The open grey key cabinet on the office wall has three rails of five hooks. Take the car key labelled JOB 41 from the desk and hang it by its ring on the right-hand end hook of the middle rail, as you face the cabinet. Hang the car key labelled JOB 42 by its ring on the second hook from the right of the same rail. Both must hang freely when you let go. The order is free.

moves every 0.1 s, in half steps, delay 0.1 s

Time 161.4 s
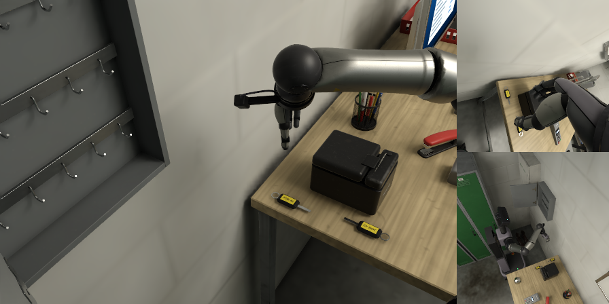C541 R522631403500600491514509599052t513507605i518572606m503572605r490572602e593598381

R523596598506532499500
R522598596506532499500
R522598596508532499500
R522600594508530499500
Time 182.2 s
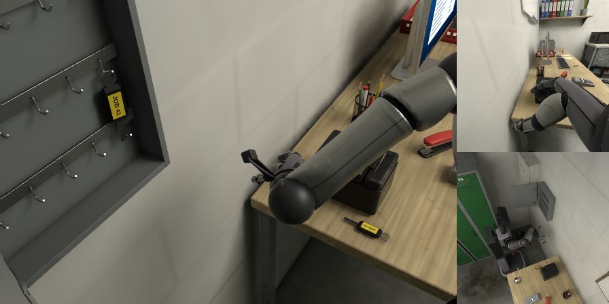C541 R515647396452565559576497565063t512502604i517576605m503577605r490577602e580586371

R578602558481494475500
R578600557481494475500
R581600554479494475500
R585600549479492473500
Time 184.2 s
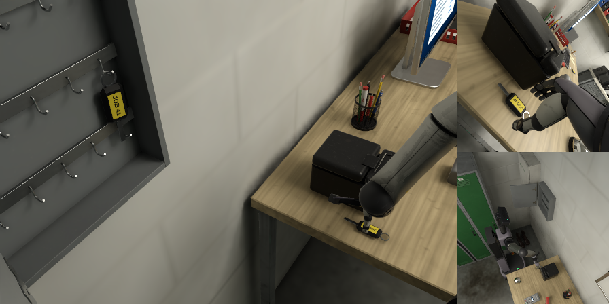C541 R576704407499600500554501584063t512502604i517576605m503577605r490577602e599595379

hold
R500504498t500492500i500508500m500507500r500508500
R497516496
R495526497502500498500
R493532497
R494532499
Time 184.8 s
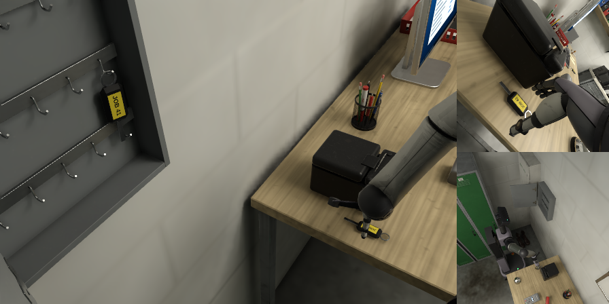C541 R575708407500600500554500584078t512494604i517584605m503584605r490585602e598598381

R496532501
R498532500
R498530502
R498530500
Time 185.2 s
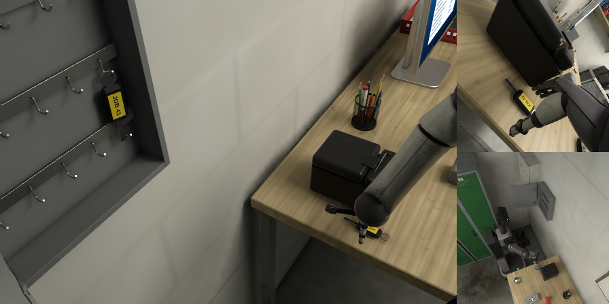C541 R575712407500600500554500584078t512494604i517584605m503584605r490585602e597602383

R498528500
R500524500
R500514498
hold
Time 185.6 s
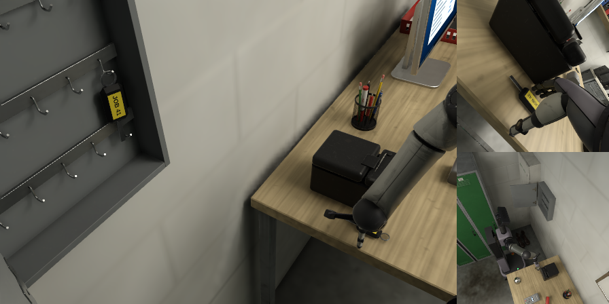C541 R575717408500600500554500584078t512494604i517584605m503584605r490585602e596607386

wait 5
R498498498
hold
hold
hold
Rt500505500i500495500m500494500r500496500
hold
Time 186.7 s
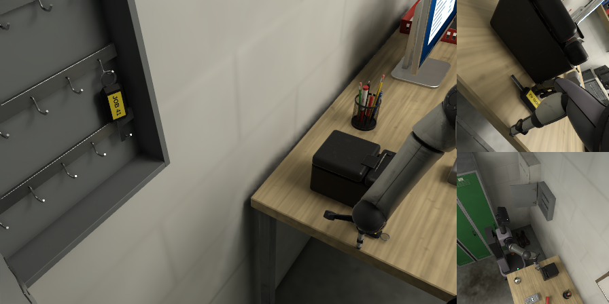C541 R574717408500600500554500584078t512494604i517584605m503584605r490585602e596607386

Rt500504500i500496500m500494500r500496500
Rt500504500i500496500m500495501r500496500
Rt500504500i500495500m500495500r500496500
Rt500504500m500495500r500496500
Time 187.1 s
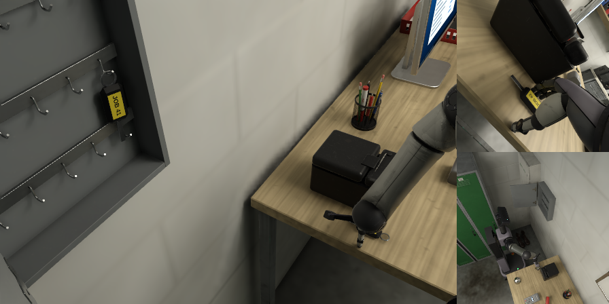C541 R575717408500600500554500584066t512499605i517578605m503577605r490580602e596607386

Rt500504500i500496500m500495500r500495500
Rt500504500i501495500m500495500r500495500
Rt500504500m500495500r500495500
Rt500504500i500495500m500495500r500495500
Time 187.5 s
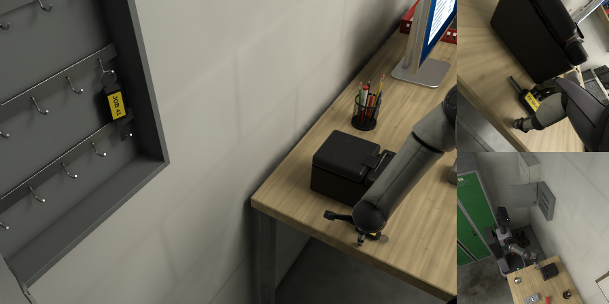C541 R574717408500600500554500584055t512504605i517573605m503571605r490574602e596607386

Rt500504500i500495500m500495500r500495500
Rt500504500i500495500m500495500r500495500
Rt500504500i500495500m500495500r500495500
Rt500504500i500495500m500495500r500495500
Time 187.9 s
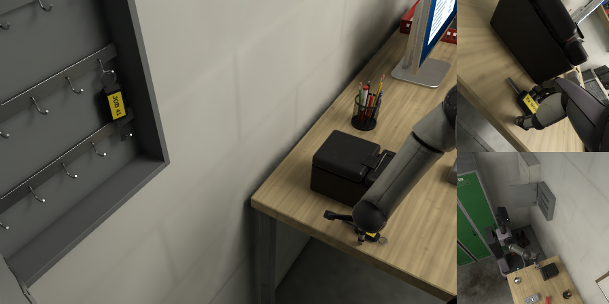C541 R575717408500600500554500584045t512509605i518566605m503565605r490568602e596607386

Rt500504500i500495500m500495500r500495500
Rt500504500i500495500m500495500r499495500
Rt500505500i500495500m500495500r499495500
Rt500505500i500495500m500495500r500495500
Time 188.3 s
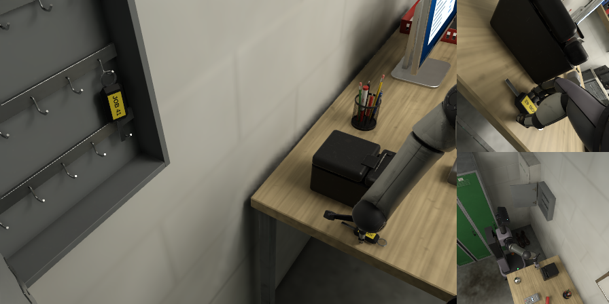C541 R575717408500600500554500584034t512513605i518560605m503559605r490562602e596607386

Rt500501500i500499500m500499500r500493500
Rt501507499i500497499m500499499r500494500
Rt501513497i500494498m500497498
Rt501516497i500492498m500496498r500497499
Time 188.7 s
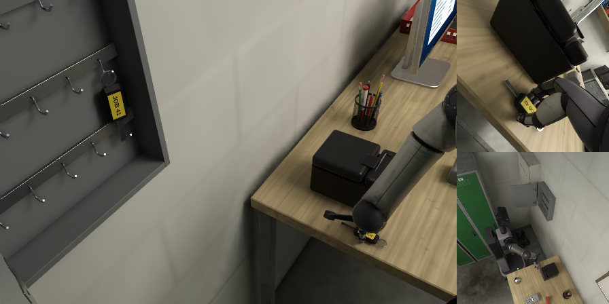C541 R575717408500600500554500584031t513514605i518558606m503557606r489555603e596607386

hold
Rt500516497i499491498m501495499r501497499
hold
hold
R500482498
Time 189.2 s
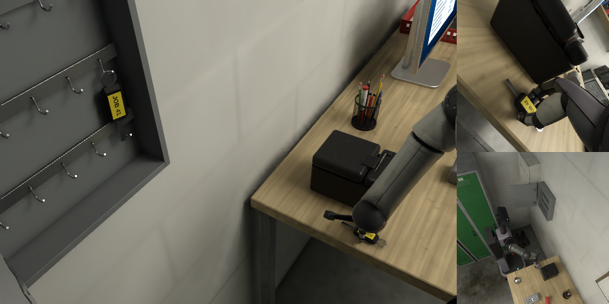C541 R574717408500600500554500584029t513515605i517558605m504556605r490555602e596607386

R496464499
R486440499e507452474
R473424497e504442467
R461416497e499440464
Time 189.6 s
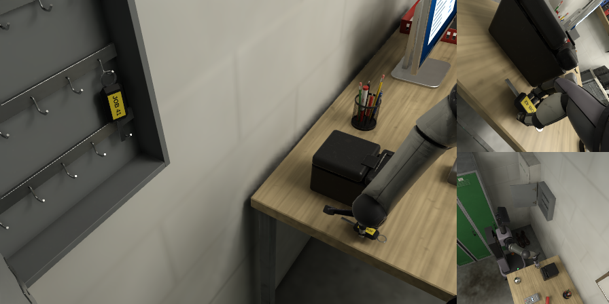C541 R573711408500600500554500584029t513515605i517558605m504556605r490555602e596603384

R457418498e495444464
R459430498e496456470
R469448498
R479468498
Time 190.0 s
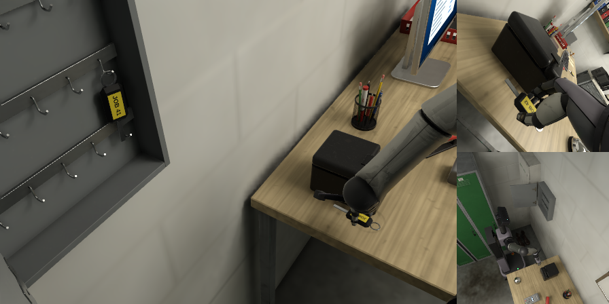C541 R567699407500600500554500584029t513515605i517558605m504556605r490555602e596594379

hold
Rt499516497i500492498
hold
hold
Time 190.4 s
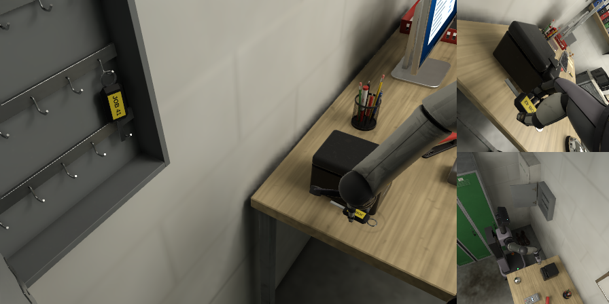C541 R565696407500600500554500584029t513515605i517558605m504556605r490555602e596592377

R478488502500494500500
R452476507498486500500
R420460507496476501500
R394450502496468501500
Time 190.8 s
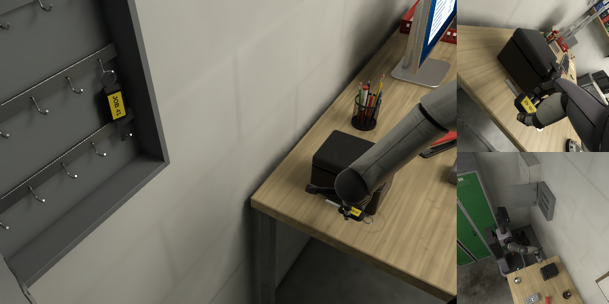C541 R561694408500600500551500586029t513515605i518558605m504556605r490555602e595592377

R380442490498462500500
R377438474498458500500
R382438455500454498500
R387438442500452498500
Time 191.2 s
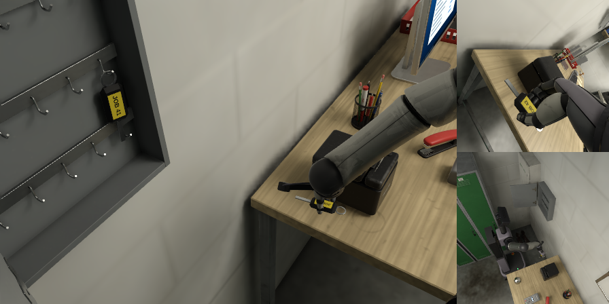C541 R542685406500600498532502595029t513515605i518558605m504556605r490555602e589589375

R398440432502450500500
R405442426504450499500
R413442425508450499500
R419442426509452496500
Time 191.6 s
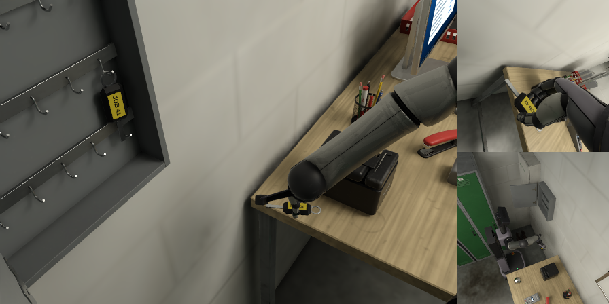C541 R524674394502600501501499600029t513515605i518558605m504556605r490555602e582583369

R426442431511454496500
R430440434513454495500
R436440439518454497500
R438438441520454496500
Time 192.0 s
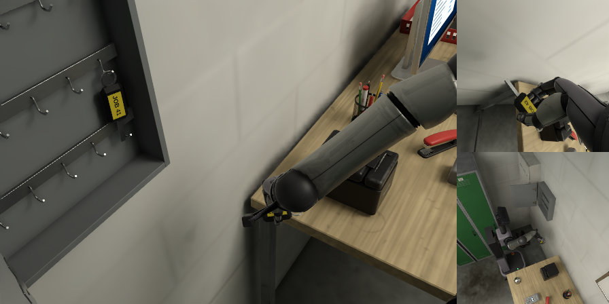C541 R513666385503600507478493597029t513515605i518558605m504556605r490555602e579580364

R443440444522456496500
R445440447522456496500e494484471
R450440450524458496500e500494490
R454440452524458496500e504506509
